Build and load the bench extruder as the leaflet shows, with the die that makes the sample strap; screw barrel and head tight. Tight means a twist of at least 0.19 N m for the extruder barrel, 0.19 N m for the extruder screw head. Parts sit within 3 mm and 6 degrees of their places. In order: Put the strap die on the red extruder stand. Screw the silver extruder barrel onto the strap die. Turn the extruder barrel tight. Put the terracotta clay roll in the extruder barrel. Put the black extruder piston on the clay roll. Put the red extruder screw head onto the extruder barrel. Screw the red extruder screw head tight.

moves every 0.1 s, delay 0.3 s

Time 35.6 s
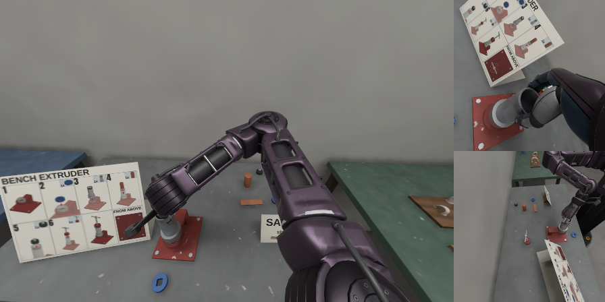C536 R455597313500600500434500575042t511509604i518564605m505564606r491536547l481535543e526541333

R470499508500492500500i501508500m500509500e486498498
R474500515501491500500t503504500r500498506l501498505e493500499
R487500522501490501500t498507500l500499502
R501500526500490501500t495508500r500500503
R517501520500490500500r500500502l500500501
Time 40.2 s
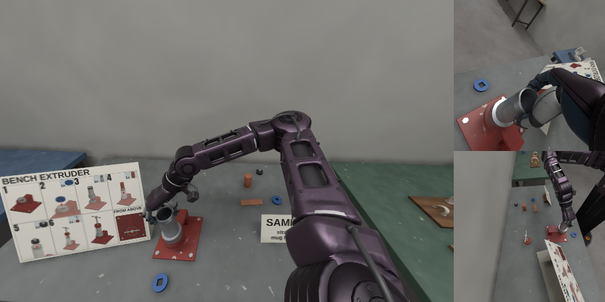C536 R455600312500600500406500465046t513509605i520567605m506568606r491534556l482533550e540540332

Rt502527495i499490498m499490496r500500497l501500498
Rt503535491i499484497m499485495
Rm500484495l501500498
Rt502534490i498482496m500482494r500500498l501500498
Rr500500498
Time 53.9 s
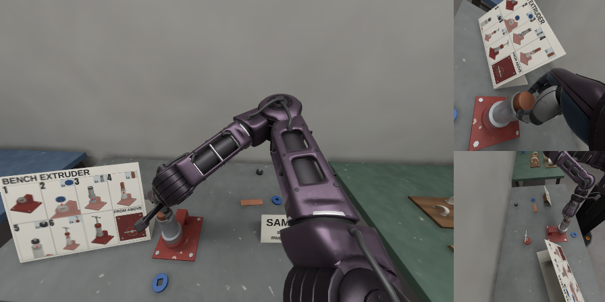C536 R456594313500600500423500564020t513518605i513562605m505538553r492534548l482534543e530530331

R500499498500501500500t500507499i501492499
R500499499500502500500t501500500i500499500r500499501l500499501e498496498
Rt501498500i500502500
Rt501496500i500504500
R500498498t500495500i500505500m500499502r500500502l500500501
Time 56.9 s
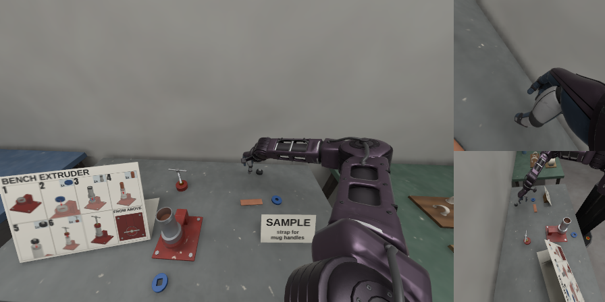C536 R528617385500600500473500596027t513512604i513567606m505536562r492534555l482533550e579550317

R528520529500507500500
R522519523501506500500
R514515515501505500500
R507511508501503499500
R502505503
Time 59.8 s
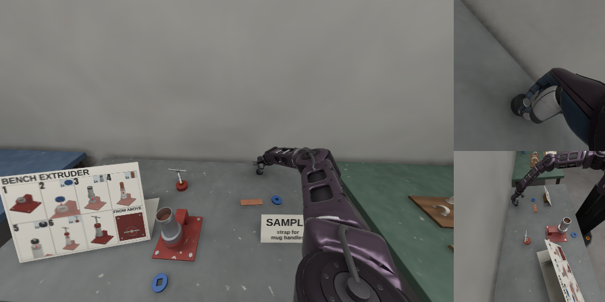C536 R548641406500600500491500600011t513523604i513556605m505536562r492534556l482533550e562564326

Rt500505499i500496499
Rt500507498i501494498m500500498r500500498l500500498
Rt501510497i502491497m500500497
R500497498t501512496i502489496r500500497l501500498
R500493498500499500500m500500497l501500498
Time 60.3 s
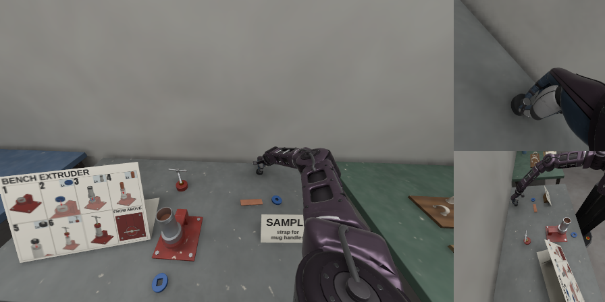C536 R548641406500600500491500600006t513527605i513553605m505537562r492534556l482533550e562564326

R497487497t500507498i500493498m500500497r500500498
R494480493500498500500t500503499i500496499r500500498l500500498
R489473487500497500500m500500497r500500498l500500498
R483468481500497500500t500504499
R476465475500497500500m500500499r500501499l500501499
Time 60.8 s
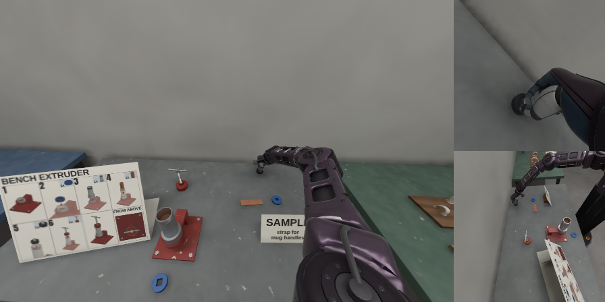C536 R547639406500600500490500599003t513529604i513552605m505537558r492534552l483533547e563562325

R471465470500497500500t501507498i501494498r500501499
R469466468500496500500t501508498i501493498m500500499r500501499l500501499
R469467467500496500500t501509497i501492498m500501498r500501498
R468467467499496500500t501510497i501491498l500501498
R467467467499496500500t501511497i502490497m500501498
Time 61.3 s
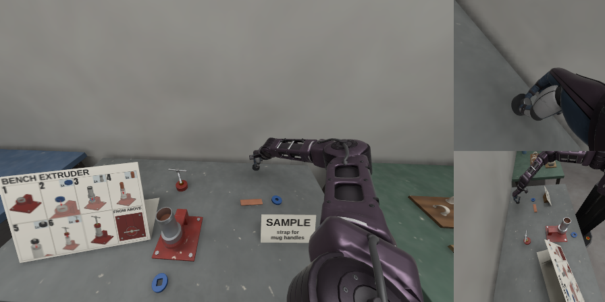C536 R538623396500600500485500599004t513528604i513552605m505537556r492534550l482534545e574552320

R467468467499496500500r499501498
R467469466499497500500i502489496
R466471465499497500500
R465472465499496500500e492489505
R464474464499496500500e490485507
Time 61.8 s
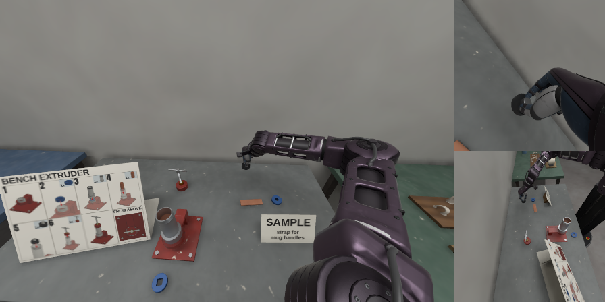C536 R522606379500600501478499598004t513529604i513552605m505538553r492535548l482535543e580549316

R464476463499496500500e486485509
R463478463499496500500e482486511
R463481462499496500500e478484512
R462483462499496500500e472476512
R461486461499496500500e467468511
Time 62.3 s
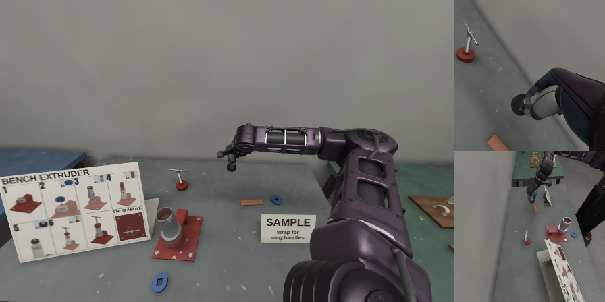C536 R504592362500600501472499596004t513529604i513552605m505538553r491536547l482535543e576544319

R461489460499496499500e461462509
R461491460500497499500e456457505
R462493461500497500500e452459500
R462495460500497500500e449462496
R462498460499496500500e447469494
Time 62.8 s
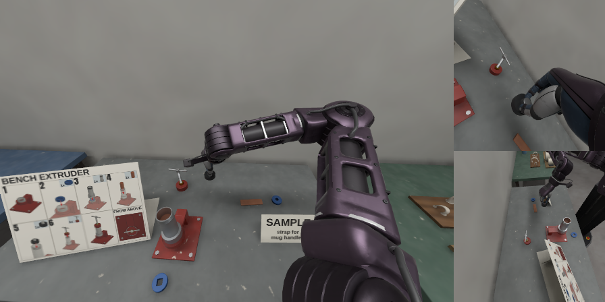C536 R484584342500600500466500594004t513529604i513552605m505538553r491536547l482535543e560530325

R462502462499496500500e446472490
R466506466500497500500e450481490
R473508471500497500500e459493493
R480508478t502512496i501490497e470500496
R487508486500498501500e481502498
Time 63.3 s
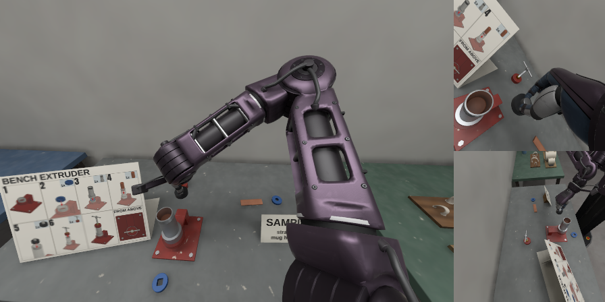C536 R465583322500600500460500592004t513528604i513552605m505538553r491536547l482535543e532511323

R493505492t502510497i501492498
Rt501506498i501495498
Rt500504499i501495499m500499501r500500501l500500501
Rm500499502r500499502l500499501
R499500499m500499503l500499502
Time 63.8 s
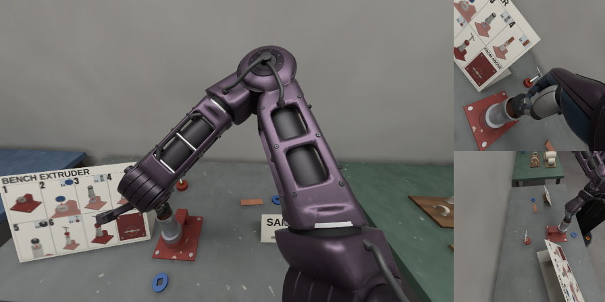C536 R456586313500600500457500590004t514529604i513552605m505538553r491536547l482535543e517509320

hold
R499503498
R500507498
R500509498
R500510499
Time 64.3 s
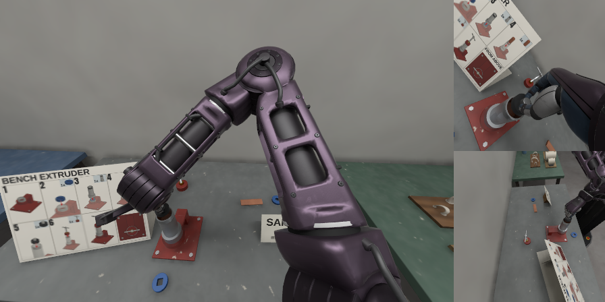C536 R455587313500600500457500590004t514528605i513553605m505537555r491535549l482534545e517509320

R499511499
R499511499
hold
R500502499
hold
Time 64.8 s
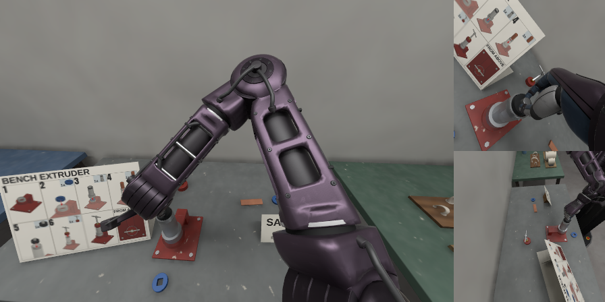C536 R455591312500600500457500590004t514528605i513552605m505537556r491535549l481534545e515512322

hold
hold
hold
R500500499
hold
hold
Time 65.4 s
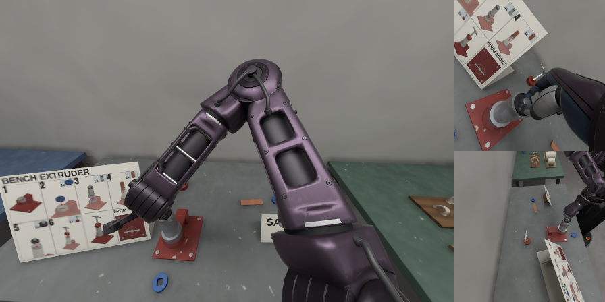C536 R455593312500600500457500590004t513528605i513552605m505537556r491535549l481534545e514514322

hold
R500499499500501500500t500502499i500497499
R500499499500502500500t500501500i500499500
Rt500498500i500502500
Rt500496500i500505500
R499497499500499500500t500489500i500510500m500500502r500500502l500500501
R499495500i500508500m500500504l500500502
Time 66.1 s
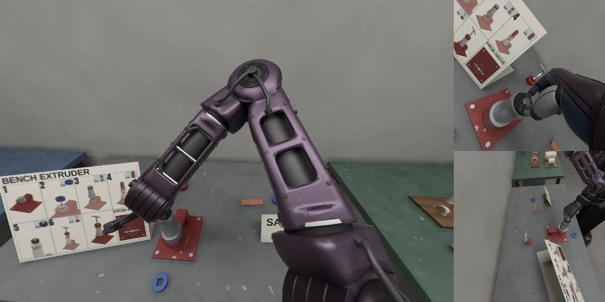C536 R456593312500600500458500591005t513527605i513553605m505537556r491535549l481534545e514514322

R499493504500500500500t500493500m500500504l500500502
R498492510500501500500i500501500m500500504r500500502
R496494521500502500500m500500503l500500501
R494498531500503499500r500500502l500500501e508503504
R492503540500503500500e506507505
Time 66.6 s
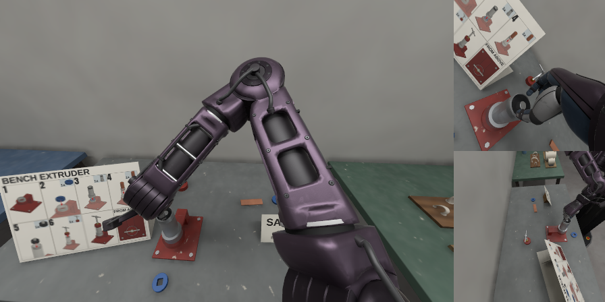C536 R455592313500600500458500591020t513517605i513562605m505537559r491535551l481534546e516513322

R491506546501503500500r500500502l501500501e505511507
R491508548501503500500
R491508549501503500500l501500501e504524512
R491508549501503501500e503527512
R492509549501503501500r500499501e501529511
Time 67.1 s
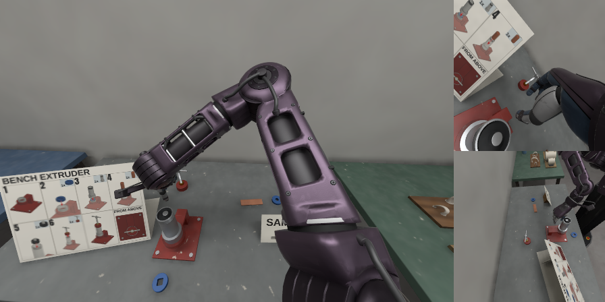C536 R452592331500600500462500593020t513517605i513562606m505537562r491535553l481534548e520516324

R492509548500503500500l500499501e496526508
R492509548500503500500e490522505
R491511545501503501500e486520503
R491514542501503501500e484520501
R493516536501503500500
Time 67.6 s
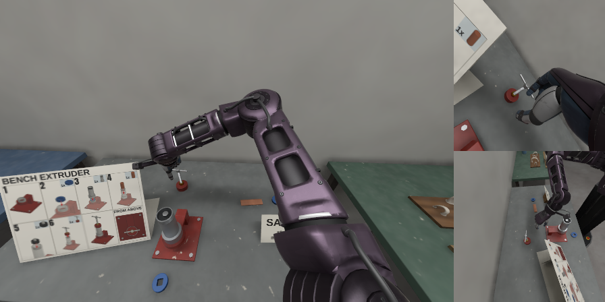C536 R448597357501600499468501595020t513517605i513562606m505537562r491534555l482534549e520529329

R495516528
R496514518502502500500
R497510509
R498505503501501501500
hold
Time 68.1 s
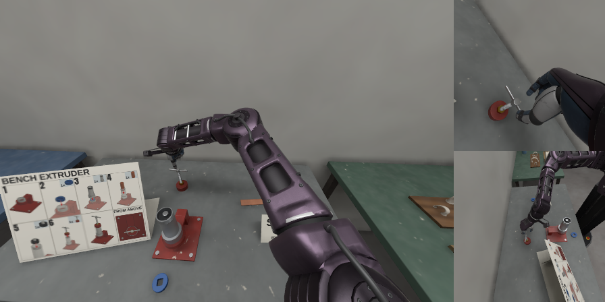C536 R445604378501600499472501596020t513517605i513562606m505537562r491534555l482533550e511539330

hold
hold
hold
R500506499t500501500i500498500
R500513499t500506499i500494499
R500517498t500503500i500497500
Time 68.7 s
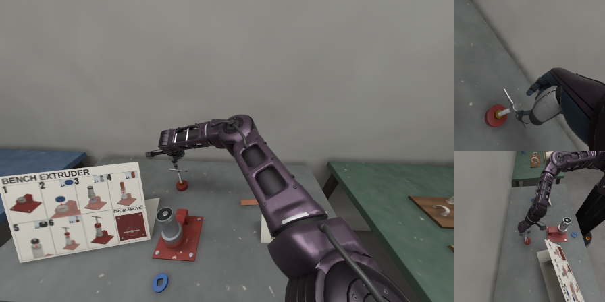C536 R444607381500600500474500596020t513517605i513562606m505537562r491534555l482533550e509542330

R500518498t500505499i500496499
R500516498t499499500i499501500
R500513499t499500500i499500500
R500507499
hold
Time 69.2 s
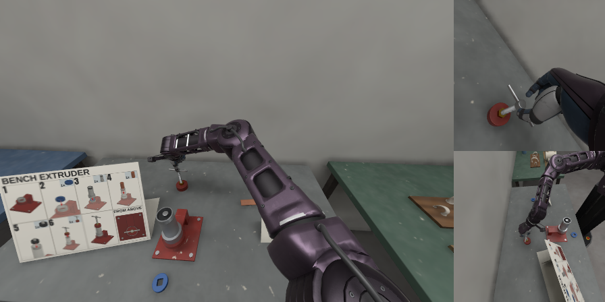C536 R444613380500600500474500596015t513520604i513558605m505537562r491534555l482533550e509546330

hold
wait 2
Rt500504500i500495500
hold
Rt500504500i500495500
Rt500504500i501495500
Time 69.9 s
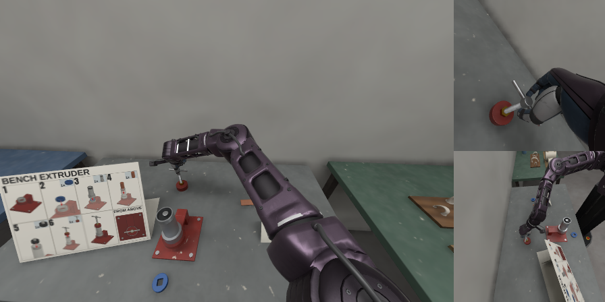C536 R444617380500600500474500596015t512520604i512559605m505537562r491534555l482533550e508548330

Ri501495500
Rt500503500i500499500
Ri500496499
Rt501508498i501490497m500500499r500500499l501500499
Rt501513496i502485495m500500497r500500497l501500498
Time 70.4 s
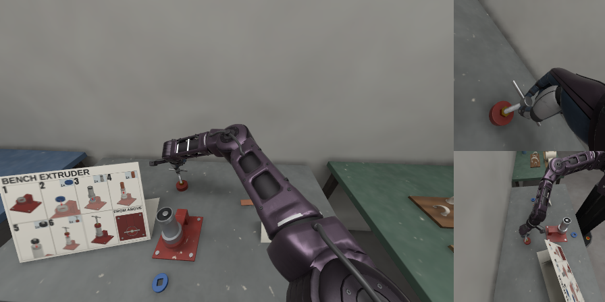C536 R444617380500600500474500596007t512525604i513553606m505537562r491534555l482533550e508548330

Rt502514495i503484494
Rt502515495i503484494m500500497l501500498
R499495498500498500500m500500497r500500498l500500498
R499490498500496500500t501515495r500500498
R500480495500493500500m500500497r500500498l500500498e508486502
R501472491500491500500e514480502
R503462484500488500500m500500498r500500498l500501498e521473502
R504457477500486500500m500500498r500501498e525470501
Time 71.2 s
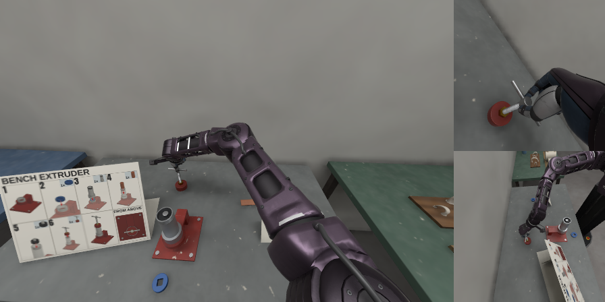C536 R444615380500600500470500595005t513526604i514551605m506537557r492534551l482533546e509547330

R505453471500485500500
R505452468500485500500
R505452466499485499500t502515495m500501498r500501498l500501499
R506452464499485499500
R506454462499485500500e523476493
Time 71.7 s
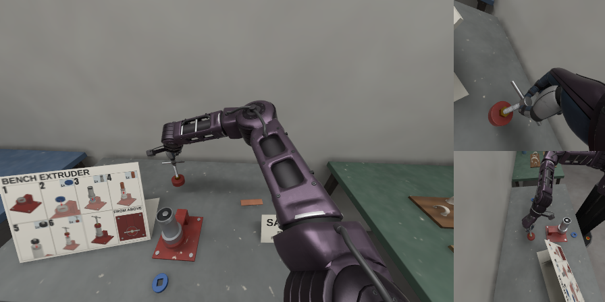C536 R446595370500600501449499586005t512526604i514551605m506537554r492534549l482534544e520534331

R506456461500485500500e521476491
R506458458500485500500
R507463454499485499500
R508469451499485499500
R508475449499485500500
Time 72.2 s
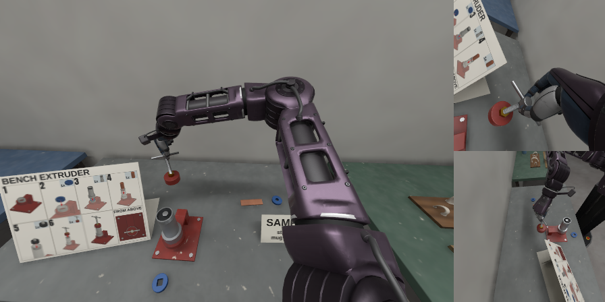C536 R449572352500600501428499569006t513526604i514551605m506538552r492535547l482535543e532521328

R509484448499485500500e514490493
R509493449500486499500e511492494
R507501454500487499500e507496497
R505506463499489500500e504500499
R503507475499492500500e503501500
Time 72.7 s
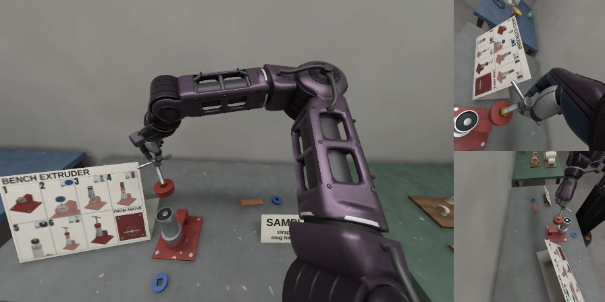C536 R453560327500600501412499548006t513526604i514551605m506538552r492535547l482535543e541514324

R502506484499494500500
R500503492
R500501496
hold
hold
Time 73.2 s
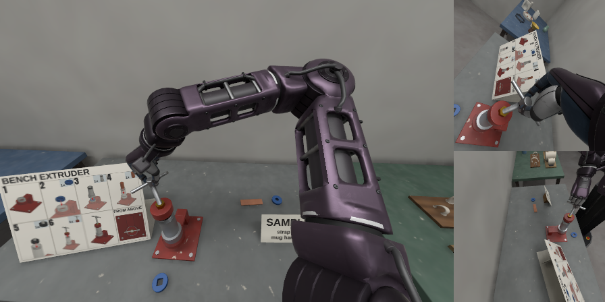C536 R456562313500600500406500534006t513526604i514551605m506538552r492535547l482535543e543514323

R499501499
R498503499
R498505499
R499505499t503515495i502485495r500501500
R499505499
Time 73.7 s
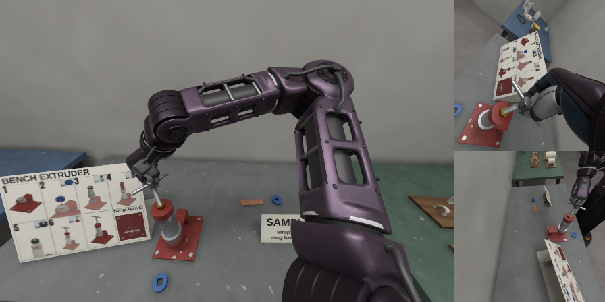C536 R456563313500600500406500534006t513526604i514551605m506538552r492535547l482535543e543514323

R500505499
R500504498
R500503498
R500501498
hold
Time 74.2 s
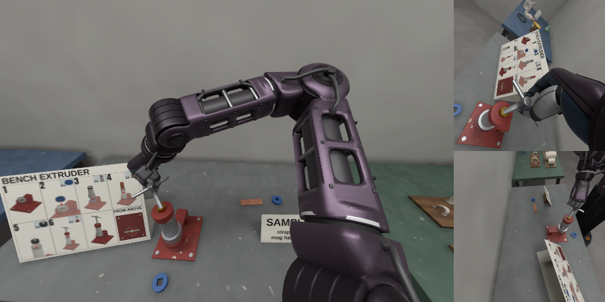C536 R455566313500600500406500534006t514526604i514551606m506538552r492536547l482535543e542515324

hold
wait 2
R499499498500507500500
R500500498500519499500
R499500498500531499500
R499500498500539500500
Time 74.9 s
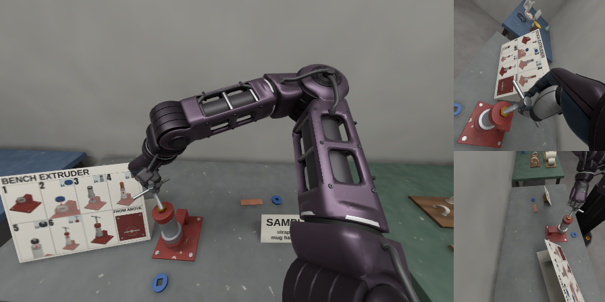C536 R455567313500600500406500535006t514526604i514551606m506538552r492536547l482535543e542516324

R500500498500541500500
R500500499501538500500
R500500499501527500500
R500500498501513500500
R500500499500504499500t506515495
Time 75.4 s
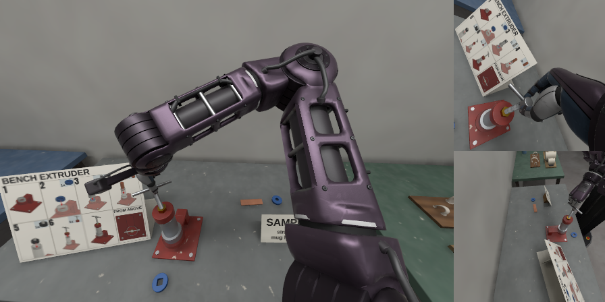C536 R455567313500600499442500581006t511527604i514551606m506538552r492536547l482535543e532508321

hold
hold
Rt504512496i501489496
Rt501504499i500496499
Rt500499500i500501500
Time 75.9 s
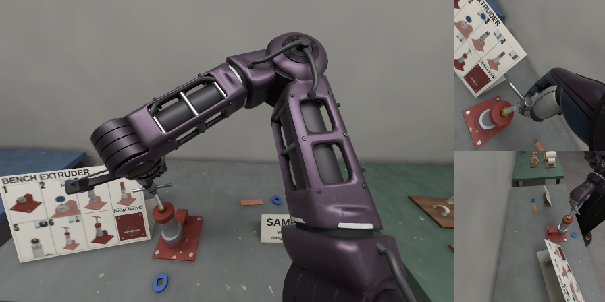C536 R456567313500600500457500590006t512526604i514551606m506538552r492536547l482535543e526505319

Rt500497500i500503500
Rt500495500i500505500
Rt501483500i500516499m500499504r500500501l501498502
Rt501476500i500528499m500498506r500498505l501498503
Rt501470499i500532498m500499507r500499504l500498505
Ri499522498m500500506
Rr500498503l500500503
R498502503t500495499m500500503r500498503e500495497
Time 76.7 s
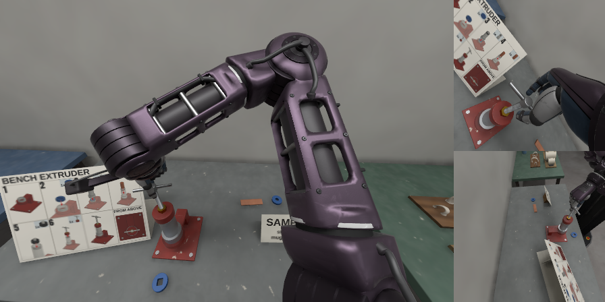C536 R456567313500600500457500590028t512512605i514567606m506537555r492535549l482533545e526505319

R494505509r500499503e498493495
R483504508l500500501e487490491
R470502505e474490488
R467500510r500501501e474496492
R472500522e483506501
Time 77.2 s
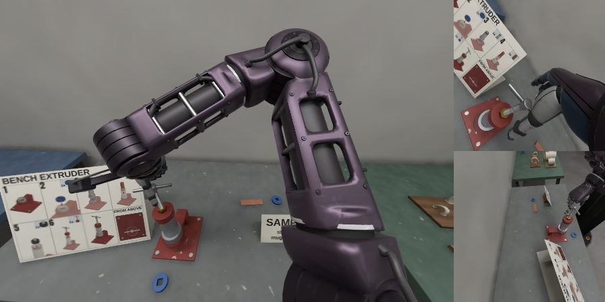C536 R455568315500600500457500590061t513489603i513589604m506536562r492533554l482533549e525504318

R488500532
R504500536
R521500529t500503501
R532501516t499503501
R535500498t498503501e534498502
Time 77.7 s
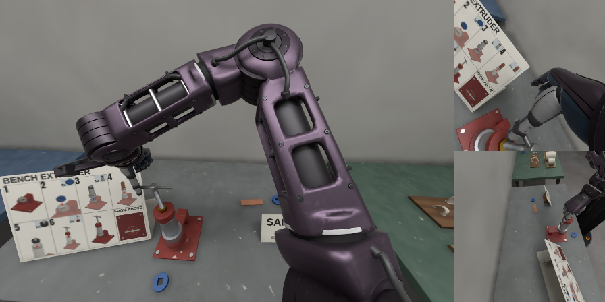C535 R442569324501600500457501590063t513487602i513589604m506536562r492534555l482533550e516504316

R533500482t497502500e528494497
R520500469t496500500e513491494
R504500462e495489492
R486500465t498496499e477489490
R472500473t500495498
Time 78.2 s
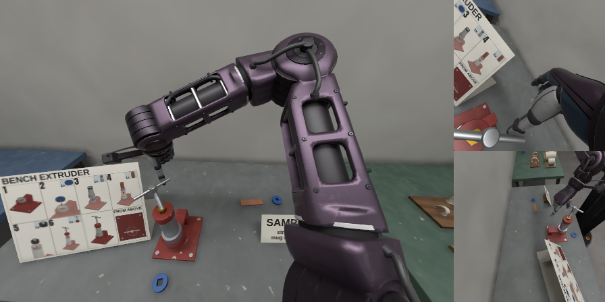C536 R456569329500600500457500590058t515492604i513589604m506536562r492534555l482533550e531505318

R465500490
R464501507t503497499
R473501523
R486501534t504499501
R504500535t504501501e514508510
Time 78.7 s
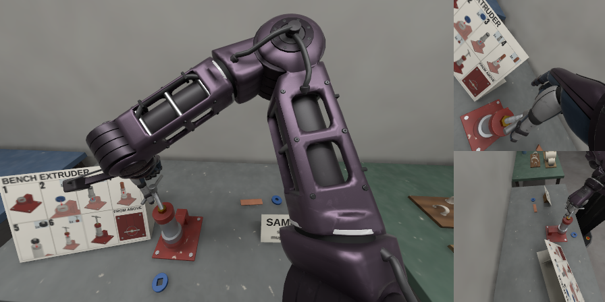C536 R449569316501600500457500590062t508488602i513589604m506536562r492534555l482533550e520501315

R521500530t503504502e526505509
R532500516t501505502e534501506
R537500499t498506502
R531500482
R521500468t496502500
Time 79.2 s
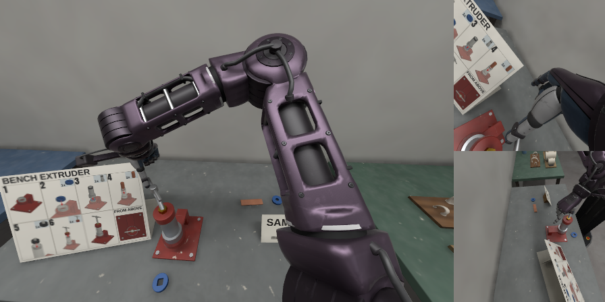C536 R446570331500600500457501590065t516485602i513589604m506536562r492534555l482533550e521506318

R503500462t496499499
R486500464t497497499
R472500475t498494498e466491490
R464500490t501495499e464496492
R465500508t502496499e472504498
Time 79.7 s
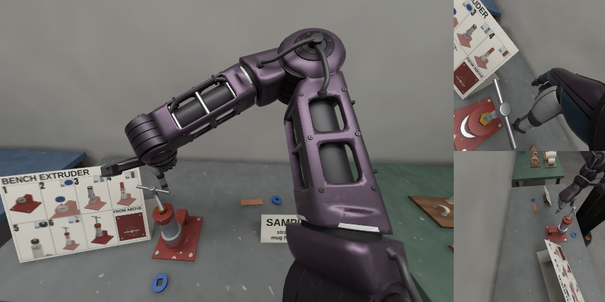C536 R458570322500600500457500590055t513495605i513589604m506536562r492534555l482533550e530503317

R472501523t504498500e484510504
R488501533
R504501536t504502501
R521500529t502504501
R532500516t500505502
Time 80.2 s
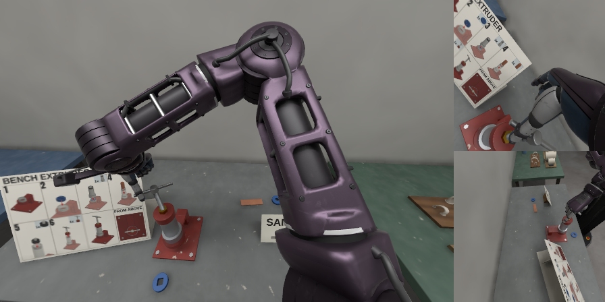C535 R443570320501600500457501590064t510486602i513589604m506536562r492534555l482533550e515503316

R536500498t499505501e535498502
R532500481t497503501e527493497
R519500468t496501500e512490494
R503500462
R486500465t497496499
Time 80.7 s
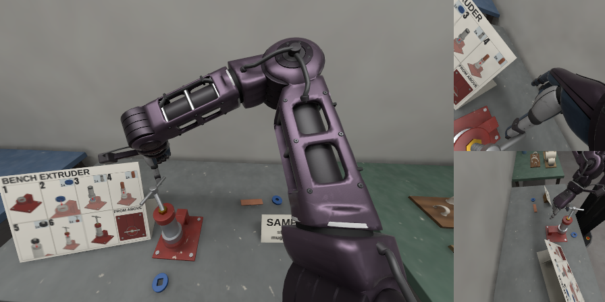C536 R453571331500600500457500590060t517490604i513589604m506536562r492534555l482533550e528506319

R472500474t497495498
R469500487t500495498
R474500500t503496499
R482500506t505497499
R487500507t507501501
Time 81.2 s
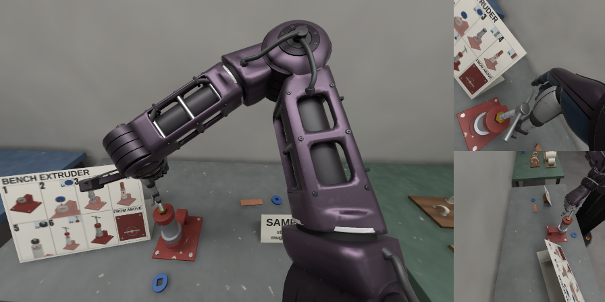C536 R453571316500600500457500590059t509492604i513589604m506536562r492534555l482533550e522502316

R491500505t510505503
Rt510507503
R495500503t512510504
Rt513513505e499497497
Rt512513505
